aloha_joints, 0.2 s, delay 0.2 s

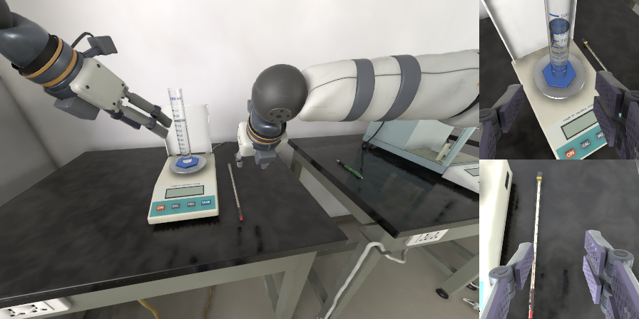R joints 140 28 80 108 78 78 76, 500 -70 141, 65 2 -76, 9 -99 5, 50. L joints 132 51 104 105 88 79 36, 500 165 242, 66 -28 -69, -39 -92 0, 70. Torso joints 401. Camera 139 -8 342, 88 -7 -48, -8 -100 0
[2.305, 0.886, 1.819, 1.841, 1.533, 1.377, 0.625, 0.58, 2.438, 0.484, 1.391, 1.883, 1.366, 1.355, 1.331, 0.42, 0.401]

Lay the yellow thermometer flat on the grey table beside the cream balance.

done
